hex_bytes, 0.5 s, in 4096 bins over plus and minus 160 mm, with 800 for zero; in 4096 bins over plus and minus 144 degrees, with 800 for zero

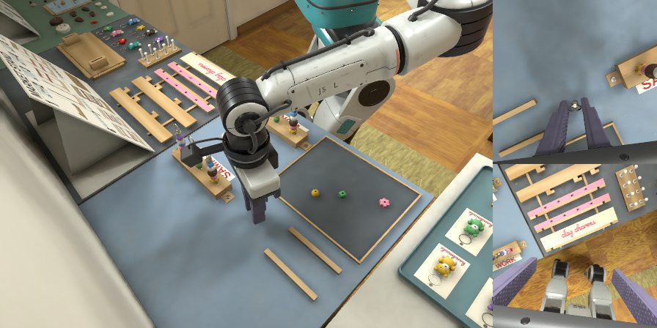R -94 303 841, 0 100 0, -18 0 98, 128. L -27 531 326, 0 100 0, -40 0 92, 23. Base. Camera 565, -6 77 64, 100 8 0

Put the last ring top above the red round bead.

8008008008008008000004E5C625B5801803786E21800800800
